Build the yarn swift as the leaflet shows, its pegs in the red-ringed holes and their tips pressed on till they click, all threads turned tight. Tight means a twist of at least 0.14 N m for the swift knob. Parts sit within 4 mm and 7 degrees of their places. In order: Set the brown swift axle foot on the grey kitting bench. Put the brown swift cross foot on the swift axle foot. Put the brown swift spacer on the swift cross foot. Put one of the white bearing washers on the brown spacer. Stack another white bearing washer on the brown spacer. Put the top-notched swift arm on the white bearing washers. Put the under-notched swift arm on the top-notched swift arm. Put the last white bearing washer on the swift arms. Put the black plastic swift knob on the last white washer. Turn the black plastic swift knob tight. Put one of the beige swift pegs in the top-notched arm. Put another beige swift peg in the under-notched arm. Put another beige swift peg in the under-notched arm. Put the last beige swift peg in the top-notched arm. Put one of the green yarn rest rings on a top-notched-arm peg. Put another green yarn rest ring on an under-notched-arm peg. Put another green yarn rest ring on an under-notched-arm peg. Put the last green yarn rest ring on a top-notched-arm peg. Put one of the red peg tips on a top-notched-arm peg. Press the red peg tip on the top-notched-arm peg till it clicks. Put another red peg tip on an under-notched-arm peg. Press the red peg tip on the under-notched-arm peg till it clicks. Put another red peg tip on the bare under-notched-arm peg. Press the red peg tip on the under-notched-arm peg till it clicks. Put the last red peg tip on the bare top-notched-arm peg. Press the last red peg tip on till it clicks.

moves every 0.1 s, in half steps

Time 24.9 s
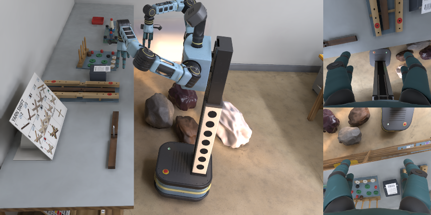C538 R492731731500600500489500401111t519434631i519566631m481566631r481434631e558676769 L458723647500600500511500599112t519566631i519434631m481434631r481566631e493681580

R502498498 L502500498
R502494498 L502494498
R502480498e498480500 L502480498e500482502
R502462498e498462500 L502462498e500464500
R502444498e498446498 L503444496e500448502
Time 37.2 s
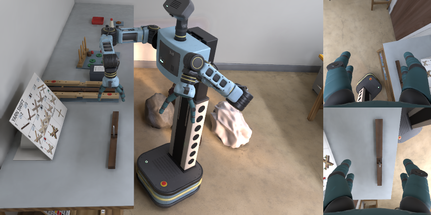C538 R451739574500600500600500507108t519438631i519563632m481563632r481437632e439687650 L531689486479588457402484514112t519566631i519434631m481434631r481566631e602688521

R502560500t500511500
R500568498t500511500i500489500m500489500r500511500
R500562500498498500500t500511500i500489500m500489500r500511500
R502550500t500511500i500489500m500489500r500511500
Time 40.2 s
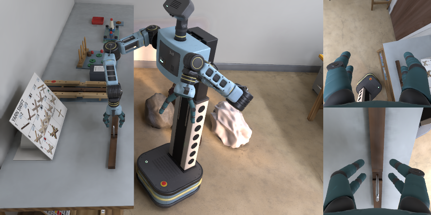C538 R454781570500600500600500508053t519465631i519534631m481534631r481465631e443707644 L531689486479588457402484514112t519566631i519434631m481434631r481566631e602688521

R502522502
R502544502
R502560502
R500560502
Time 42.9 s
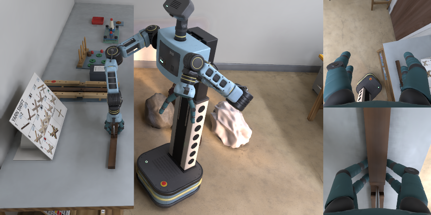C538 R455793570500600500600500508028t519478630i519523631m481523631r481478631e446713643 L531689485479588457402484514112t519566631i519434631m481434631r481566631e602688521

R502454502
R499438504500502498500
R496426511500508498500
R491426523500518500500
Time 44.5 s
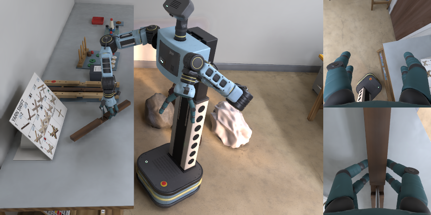C538 R444785595500600500579500438028t519478630i519523631m481523631r481478631e435708668 L531689486479588457402484514112t519566631i519434631m481434631r481566631e602688521

R495526517
hold
Rt500534481i500449460m500449460
hold
L501498504
R501496504498500502500
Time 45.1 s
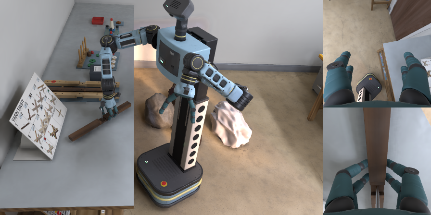C538 R443788597501600500576500435028t519478630i519523631m481523631r481478631e435709669 L531689485479588457402484514112t519566631i519434631m481434631r481566631e602688521

hold
hold
R500498502
hold
R500500502
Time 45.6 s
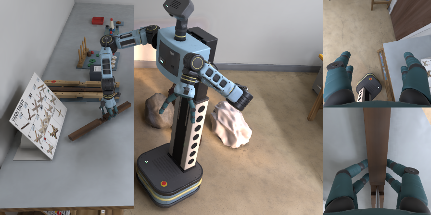C538 R443788597500600500576500435028t519478630i519523631m481523631r481478631e435709669 L531689485479588457402484514112t519566631i519434631m481434631r481566631e602688521

R502514502498500502500
R502528502495500503500
R502534502
R502528502
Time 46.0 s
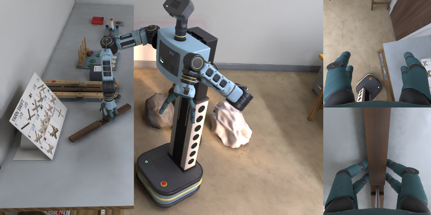C538 R443793597499600499576500435028t519478630i519523631m481523631r481478631e435711669 L531689485479588457402484514112t519566631i519434631m481434631r481566631e602688521

R500516502
R500506502
hold
hold
hold
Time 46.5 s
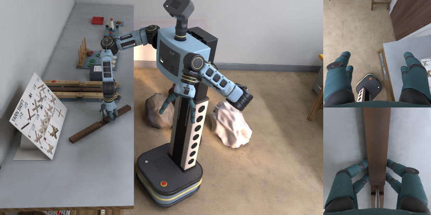C538 R443794597500600498576499435028t519478630i519523631m481523631r481478631e436712669 L531689485479588457402484514112t519566631i519434631m481434631r481566631e602688521

R500502502t500519493i500469486m500469486r500530486
Rt500501500i500500501m500500501r500499500
Rt500498500i500502500m500502500r500498500
R502502502t500496500i500504500m500504500r500496500
Rt500491500i500510500m500510499r500491500
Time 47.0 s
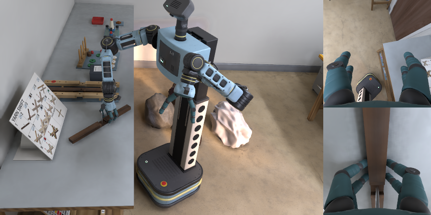C538 R443794597499600498576499435034t519474630i519525631m481526631r481474631e436712669 L531689486479588457402484514112t519566631i519434631m481434631r481566631e602688521

Rt500489500i500512500m500511499r500490500
Rt500491501i500513500m500507500
Rt500493501i500512500r500496500
hold
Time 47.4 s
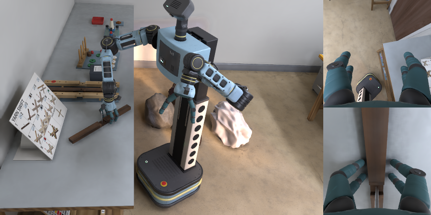C538 R443794596499600498576500435056t519465631i519537631m481534631r481466631e436712669 L531689485479588457402484514112t519566631i519434631m481434631r481566631e602688521

Ri500501500
Ri500497500
Ri500495500
R499502504
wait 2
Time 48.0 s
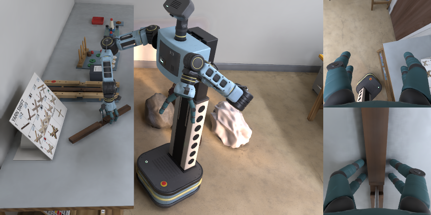C538 R443794596499600498576500435054t519464631i519534631m481534631r481466631e436712669 L531689485479588457402484514112t519566631i519434631m481434631r481566631e602688521

R499472504
R499440504t500503500i500496500m500496500r500504500
R496404509500494500500
R493388517500486500500t500505500
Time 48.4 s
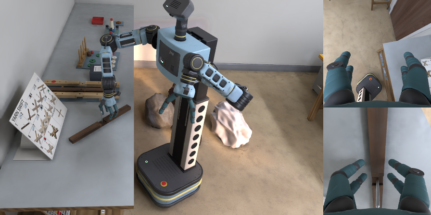C538 R443784597499600498577500436049t519466631i519532631m481532631r481468631e435709671 L531689485479588457402484514112t519566631i519434631m481434631r481566631e602688521

R486404528500472500500t500501500i500499500m500499500r500501500
R478434538500462500500t500508499i500487498m500487498r500513498
R473458546502454500500t500501500i500499500m500498500r500501500
R472472549502452500500t500510498i500486497m500485497r500515497
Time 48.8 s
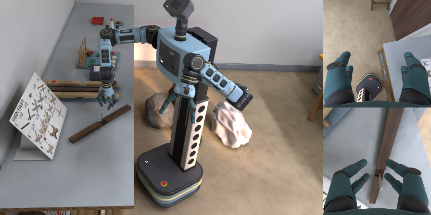C538 R440774602499600498587500451038t519471631i519525630m481525631r481475630e433702678 L531689486479588457402484514112t519566631i519434631m481434631r481566631e602688521

R472476549502450500500t500499501i500505501m500505501r500495501
R472478548502450500500
R472478548500450500500t500496501
R470478547500452500500m500505500e503480545
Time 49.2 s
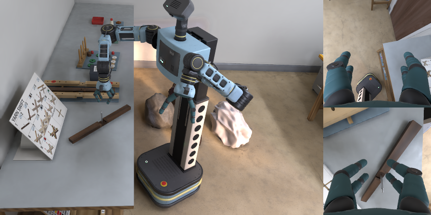C538 R434769611499600498598500482042t519471631i519529631m481529631r481471631e433700686 L531689485479588457402484514112t519566631i519434631m481434631r481566631e602688521

R472478549500452500500e505480546
R472478549502452500500
R472478549502450500500
R472478549502450500500
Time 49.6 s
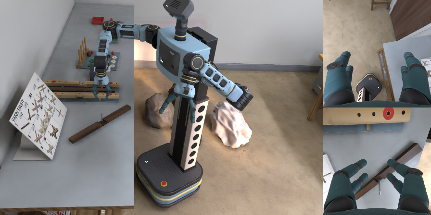C538 R429766618500600498599500510043t519470631i519530631m481530631r481470631e434697694 L531689486479588457402484514112t519566631i519434631m481434631r481566631e602688521

R470476547502450500500
R470476547500452500500
R472478548500452500500
R472478549500450500500
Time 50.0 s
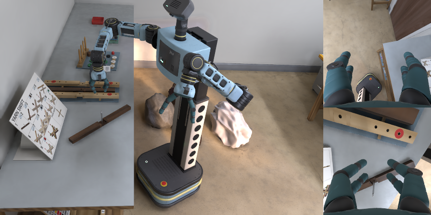C538 R424762626500600498593500537043t519470631i519530631m481530631r481470631e436695701 L531689486479588457402484514112t519566631i519434631m481434631r481566631e602688521

R472478549502450500500
R472478549502450502500
R472478548502450502500
R472478548500450500500
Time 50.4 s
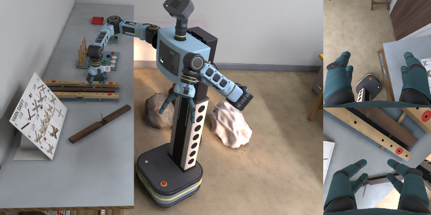C538 R420758634500600499578501562043t519470631i519530631m481530631r481470631e439694708 L531689486479588457402484514112t519566631i519434631m481434631r481566631e602688521

R472478548500452500500
R472478548500452500500
R472478548502452502500
R472478548502450502500
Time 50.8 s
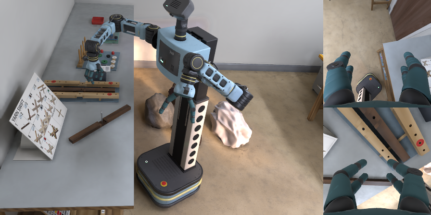C538 R415755642500600499558501582043t519470631i519530631m481530631r481470631e442693713 L531689486479588457402484514112t519566631i519434631m481434631r481566631e602688521

R472478548502450500500
R472476548500450500500
R472478548500450500500
R472478549502450500500
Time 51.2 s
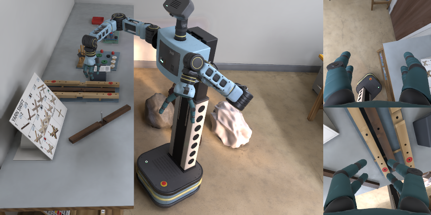C538 R410751649501600499532501595043t519470631i519530631m481530631r481470631e444692717 L531689486479588457402484514112t519566631i519434631m481434631r481566631e602688521

R472478549502452500500
R472478548500452500500
R475480546500452502500
R475488542500454502500
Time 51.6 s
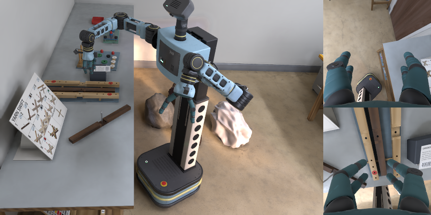C538 R405748657500600499505501600043t519470631i519530631m481530631r481470631e447692721 L531689486479588457402484514112t519566631i519434631m481434631r481566631e602688521

R481510533502464502500
R487530522502478500500
R495532513500488500500
hold
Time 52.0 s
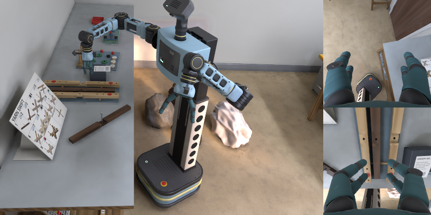C538 R403751660500600500492500600043t519470631i519530631m481530631r481470631e448692722 L531689486479588457402484514112t519566631i519434631m481434631r481566631e602688521

hold
hold
hold
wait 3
R500500498
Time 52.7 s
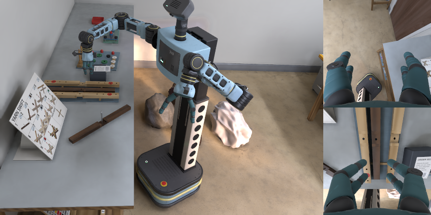C538 R403752661500600500491500600043t519470631i519530631m481530631r481470631e448692723 L531689486479588457402484514112t519566631i519434631m481434631r481566631e602688521

hold
hold
hold
hold
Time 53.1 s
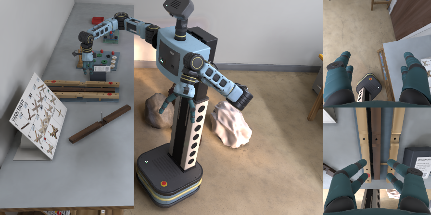C538 R403752660500600500491500600043t519470631i519530631m481530631r481470631e448692722 L531689486479588457402484514112t519566631i519434631m481434631r481566631e602688521

R502526502
R502556502
R500590502
R498606502e485514483
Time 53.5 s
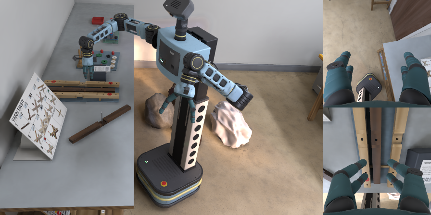C538 R403762660501600500491500600043t519470631i519530631m481530631r481470631e448694722 L531689486479588457402484514112t519566631i519434631m481434631r481566631e602688521

R497600504
R499580504
R502548502500500502500
R502524502
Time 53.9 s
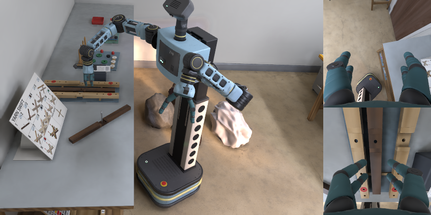C538 R402775661501600500491500600043t519470631i519530631m481530631r481470631e446696719 L531689486479588457402484514112t519566631i519434631m481434631r481566631e602688521

hold
hold
hold
R502522500
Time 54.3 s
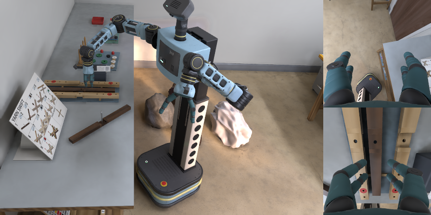C538 R402775661500600500491500600043t519470631i519530631m481530631r481470631e446696719 L531689486479588457402484514112t519566631i519434631m481434631r481566631e602688521

R502544500
R502556500
R502552500500498500500
R502538502
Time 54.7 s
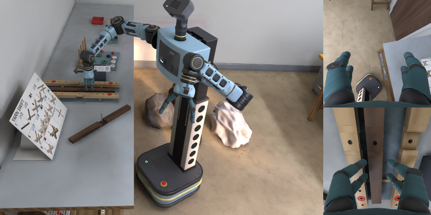C538 R402784661500600500490500600043t519470631i519530631m481530631r481470631e444698717 L531689486479588457402484514112t519566631i519434631m481434631r481566631e602688521

R502524502
R501514506
R500508510
R500508512
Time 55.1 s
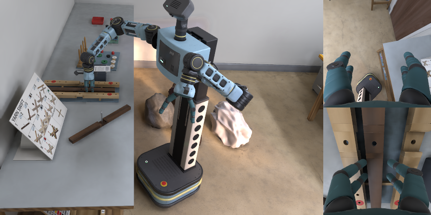C538 R402787661500600500490500599044t519470631i519530631m481530631r481470631e444699716 L531689486479588457402484514112t519566631i519434631m481434631r481566631e602688521

R500512512
R500514510
R500512508
hold
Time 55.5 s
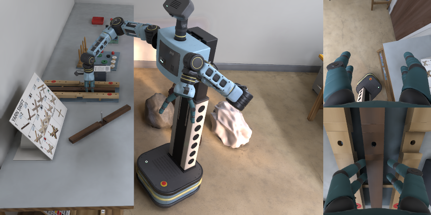C538 R402789663500600500490500599044t519470631i519530631m481530631r481470631e444699717 L531689486479588457402484514112t519566631i519434631m481434631r481566631e602688521

R502504502
hold
Ri500495500m500495500r500506500
hold
